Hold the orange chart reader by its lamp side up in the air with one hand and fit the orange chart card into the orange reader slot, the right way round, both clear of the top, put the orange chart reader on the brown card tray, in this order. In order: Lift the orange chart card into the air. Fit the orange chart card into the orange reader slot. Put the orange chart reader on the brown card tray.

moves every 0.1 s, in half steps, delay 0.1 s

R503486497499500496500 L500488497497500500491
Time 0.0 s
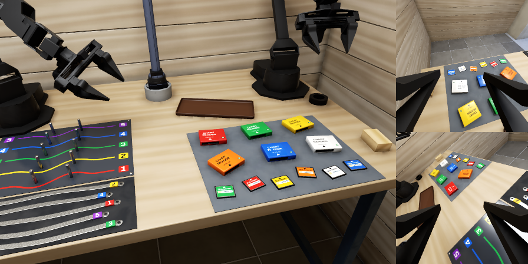C533 R449569406578562490460537416066 L582551421500556417400507505066

L499492496497502497500
L499496493496506493500
L496504487497516484500
L493512477497526473500
L490516468496534463500
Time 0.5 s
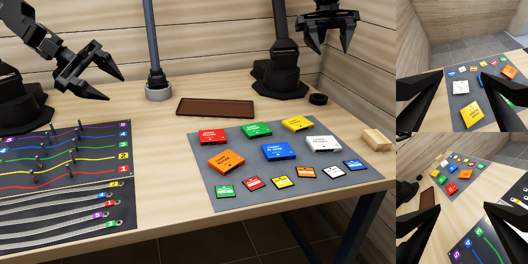C533 R449569406578561490460537416066 L581552420499555417401514510057

L488512460495542456500
L486512454494546452500
L486514454494548449500
L484510452493548450500
L482512452494550449500
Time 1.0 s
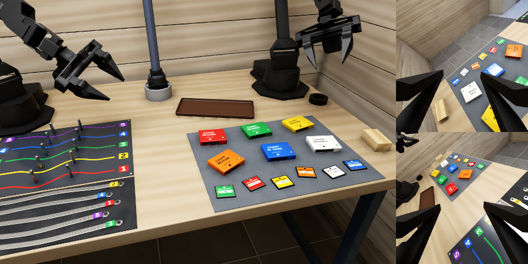C533 R449569406578561490460537416066 L578558413490556418424549543057

L480514454494552449500
L477516453496552450500
L477518453496552450500
L477518453497552449500
L480518454496552447500
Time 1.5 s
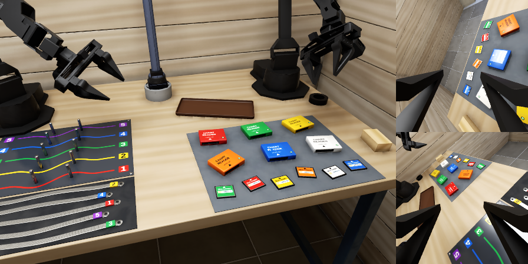C533 R449569406578561490460537416066 L574565405482561423468571563057

L480520454497554446500
L482520452496554445500
L482520452496554445500
L483518454496554445500
L483518454496554445500
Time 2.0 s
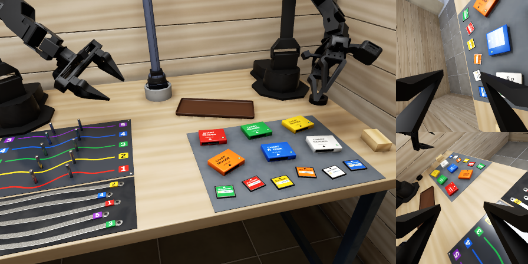C533 R449569406578561490460537416066 L571572397479568430522573564057

L483518454496554445500
L482518452496554445500
L482518452495554443500
L482518452495556443500
L484518452495556443500
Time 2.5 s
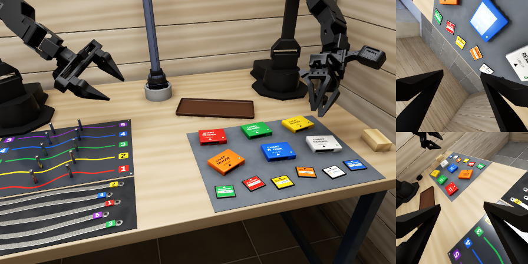C533 R449569406578561490460537416066 L568578390481575436565558549057

L484518452495554443500
L486518451495554443500
L483518451495554443500
L484520450495556443500
L485526447493554444500
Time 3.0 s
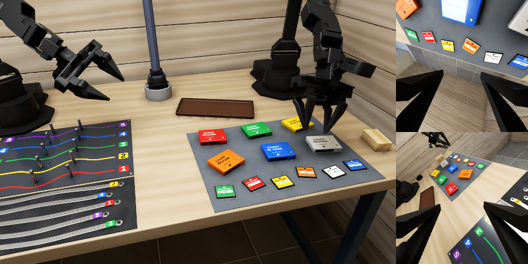C533 R449569406578561490460537416066 L564586382489580442596523513057

L487542455494546452500
L489564470496534466500
L491566481495520480500
L495552488
L496532496497504497500
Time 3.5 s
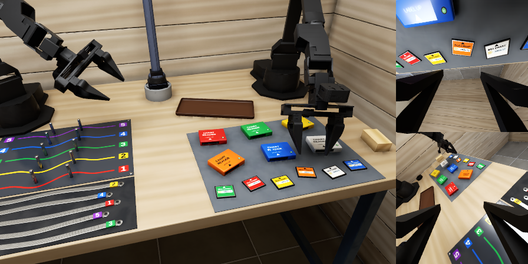C533 R449569406578561490460537416066 L563599377495582443600500491057

hold
hold
hold
L496496498
L497500500497502500500
L496504501497504497500
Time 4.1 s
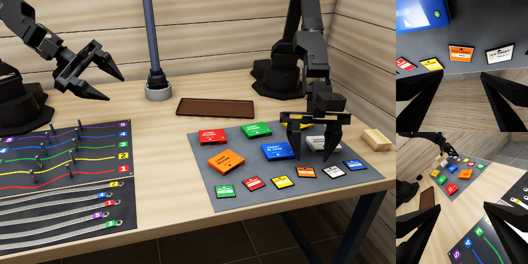C533 R449569406578561490460537416066 L563601377495582443600500490057

L493516504497506497500
L490524504495508497500
L490530504495508497500
L491530502
L494526500
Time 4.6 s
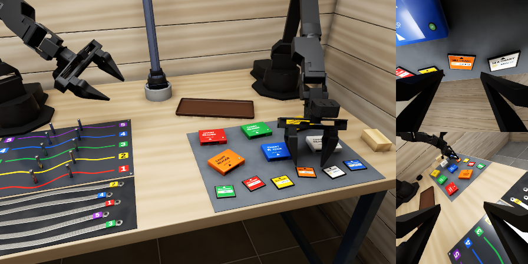C533 R449569406578561490460537416066 L562606378494581442599498487057

L496522498
L497514497
L497506497
L497502497
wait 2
L497502497499500501460
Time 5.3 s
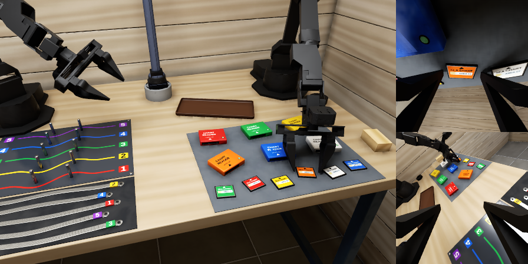C533 R449569406578561490460537416066 L562610378494581441599497486057

L497502497499500501460
L497502497499500501460
L506502498499498501460
L511502498500498500490
L510502499500498500490
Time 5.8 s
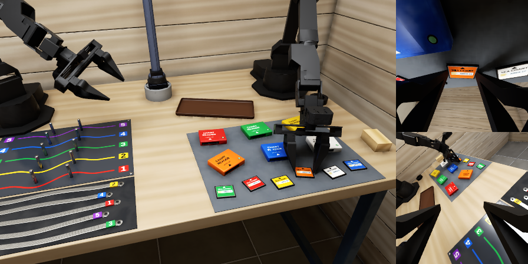C533 R449569406578561490460537416066 L560610378493580441599498485042

L510484496497498500490
L509452489494498500500
L509422486493498498500
L506392486492500500500
L485374492487508501500
L456376507484524503500
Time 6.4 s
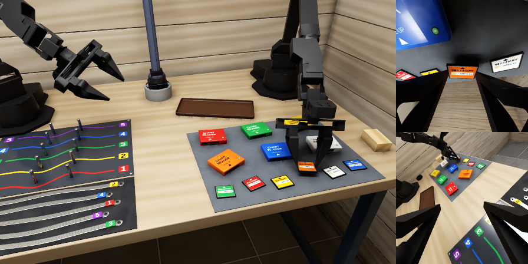C533 R449569406578561490460537416066 L561602378493581442599497484042

L422388521484540506500
L388404530481556509500
L369420539478564511500
L360426542478568514500
L360430539479568516500
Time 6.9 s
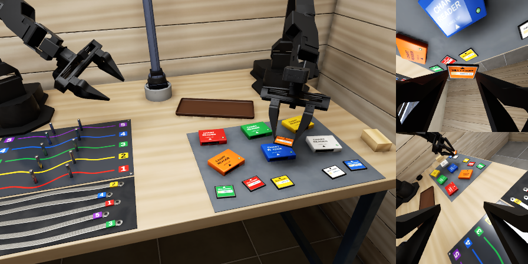C533 R449569406578561490460537416066 L544589383472576441587494452042

L361438536481566517500
R507482496499500496490 L359440534479568516500
R517474495502498490500 L359432532479568516500
R534464493507494483500 L358432533479570516500
R556454493511490474500 L359438537481570514500
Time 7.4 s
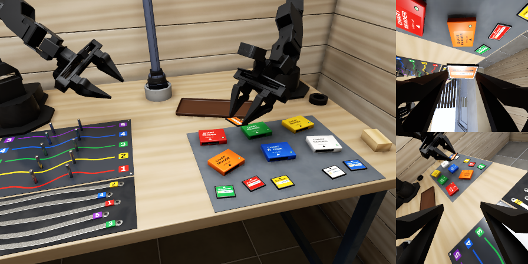C533 R450568407580560492463538416056 L515580393438565457550491414042

R574446493517486468500 L359438540479572513500
R590440492522484462500 L359438543479572513500
R595444496522484462500 L366438542480570510500
R589454501519486467500 L380444540481566509500
R574468501514492477500 L400452533483554507500
